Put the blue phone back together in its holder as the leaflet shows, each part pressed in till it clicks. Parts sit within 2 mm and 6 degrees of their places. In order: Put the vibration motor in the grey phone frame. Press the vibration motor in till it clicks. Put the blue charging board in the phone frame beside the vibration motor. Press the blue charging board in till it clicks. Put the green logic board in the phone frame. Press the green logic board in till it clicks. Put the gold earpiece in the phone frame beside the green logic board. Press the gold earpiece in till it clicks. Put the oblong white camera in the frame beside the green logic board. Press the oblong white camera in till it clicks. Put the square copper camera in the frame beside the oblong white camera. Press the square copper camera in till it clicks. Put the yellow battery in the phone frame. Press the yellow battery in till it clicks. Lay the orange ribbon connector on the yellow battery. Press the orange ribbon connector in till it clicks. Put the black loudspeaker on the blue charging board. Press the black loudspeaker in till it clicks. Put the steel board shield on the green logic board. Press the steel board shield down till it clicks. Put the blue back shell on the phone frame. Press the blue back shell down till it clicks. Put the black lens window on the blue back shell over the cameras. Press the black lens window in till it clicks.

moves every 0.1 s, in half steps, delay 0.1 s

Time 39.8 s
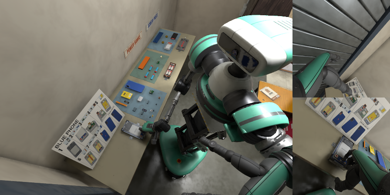C557 R497742333503600496409505541039t515510616i515584613m507544574r490540566l479539559e557697401 L524579260419540542547503588096t515512623i521394624m504394625r487393622l472396602e632617233

Ri501501507
hold
Ri501502508
Ri501503508
R510540503500498487500
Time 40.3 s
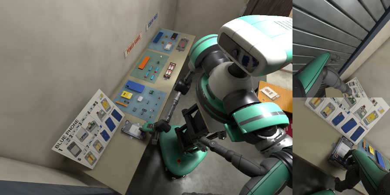C557 R496742333502600496409503542039t515509616i515583613m507544574r490540566l479539559e557697401 L524579260419540542547503588096t515512623i521394624m504394625r487393622l472396602e632617233

Ri501504507
hold
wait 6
Ri500505505
Rt500501498i500503502
R506536505t501507491i500496493
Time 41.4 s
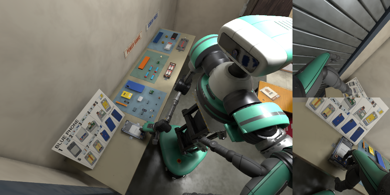C557 R497742332501600496409502541038t515510616i516582616m507544574r490540566l479539559e557697401 L524579259419540542547503588096t515512623i521394624m504394625r487393622l472396602e632617233

R506522505t501510491i500497493e495498504
R505500507499500488500t501504494i500495495
R504474509496500495500t500502498i500494499
R504466522492500507500t500501499i500498499
R507474542488502519500t500505499i500496499m500500497r500501498l500500499
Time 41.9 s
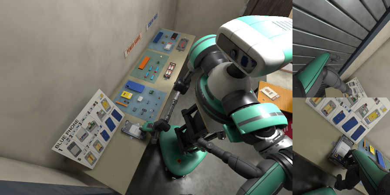C557 R497741333505600496409506541028t516517607i516578608m507544574r490540566l479539559e557697402 L522579259419541542547503588096t515512623i521394624m504394625r487393622l472396602e632617233

R511484565486502527500t501502500m499500500r499500500l500500501
R510488584486502531500m500499500l501500500
R510490598489502530500t500498500i500500501m500500501r500500501l500500501e541482621
R510492605495502527500t500500499i500499500e534470620
R511496608500502521500t500499500i500501500e529462608
